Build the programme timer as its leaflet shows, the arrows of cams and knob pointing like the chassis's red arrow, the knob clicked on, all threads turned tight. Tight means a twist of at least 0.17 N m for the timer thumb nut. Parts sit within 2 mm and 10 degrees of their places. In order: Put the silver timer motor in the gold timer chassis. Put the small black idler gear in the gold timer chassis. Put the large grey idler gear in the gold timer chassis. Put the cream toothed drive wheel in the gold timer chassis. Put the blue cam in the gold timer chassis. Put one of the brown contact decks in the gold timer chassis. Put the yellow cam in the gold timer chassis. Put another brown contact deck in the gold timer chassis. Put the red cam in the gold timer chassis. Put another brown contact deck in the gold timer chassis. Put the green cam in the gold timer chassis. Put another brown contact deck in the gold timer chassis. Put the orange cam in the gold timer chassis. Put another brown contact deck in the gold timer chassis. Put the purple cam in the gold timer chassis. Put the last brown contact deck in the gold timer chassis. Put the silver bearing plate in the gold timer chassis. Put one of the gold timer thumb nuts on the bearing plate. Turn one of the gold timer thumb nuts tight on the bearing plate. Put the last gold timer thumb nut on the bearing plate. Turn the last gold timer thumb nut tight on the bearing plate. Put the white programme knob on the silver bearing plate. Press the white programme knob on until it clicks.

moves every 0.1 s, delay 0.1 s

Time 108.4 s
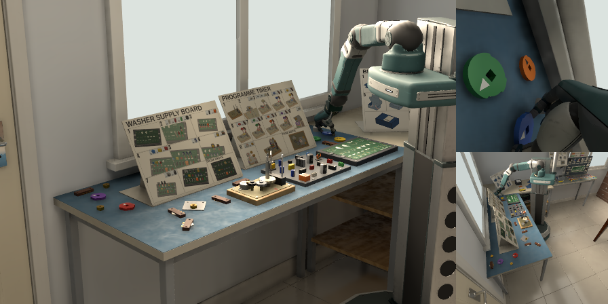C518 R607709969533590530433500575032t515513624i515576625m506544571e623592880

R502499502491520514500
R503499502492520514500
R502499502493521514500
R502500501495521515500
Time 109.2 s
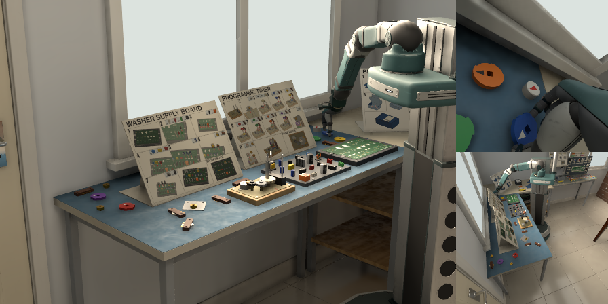C518 R607709969497600500488500599031t515514624i515576625m506544571e626594880

R502500499501520515500
R502501499501516512500
R502501499501511509500
R501501500501506505500
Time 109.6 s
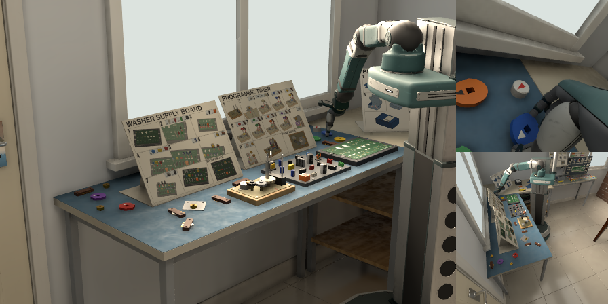C518 R608709969475597504518500598031t515514624i515576625m506544571e627593880

R500500500
hold
R501500500
hold
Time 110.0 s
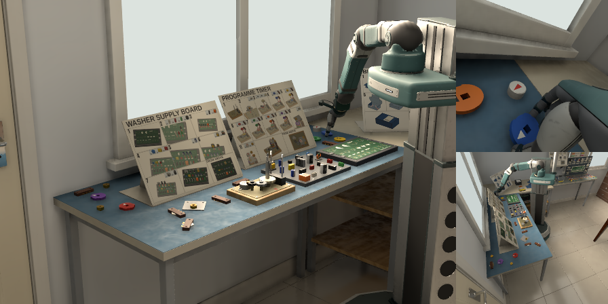C518 R608709969473596506521500598032t515514624i515576625m506544571e627593880

hold
Rt500502500i500498500
Rt499500500i500501500
Rt500498500i500502500
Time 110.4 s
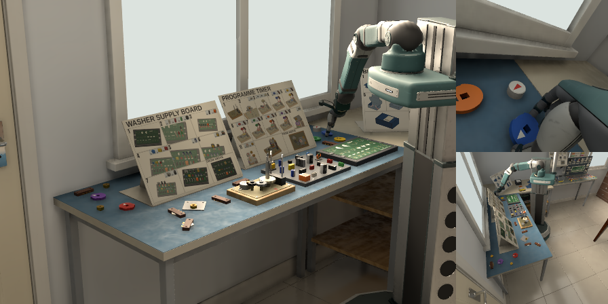C518 R608709969473596506521500598032t515513624i515576625m506544571e628593880

Rt500496500i500504500
Rt500494500i500507500m500500501
Rt500497500m500500502
Rm500500503
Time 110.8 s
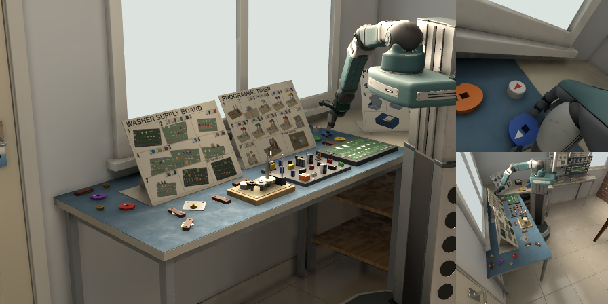C518 R608709969473596506521500598037t515510624i515581625m506544571e628593880

hold
R499500500t500501500
Rm500500501
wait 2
R499500499499498498500t500498500i500501500
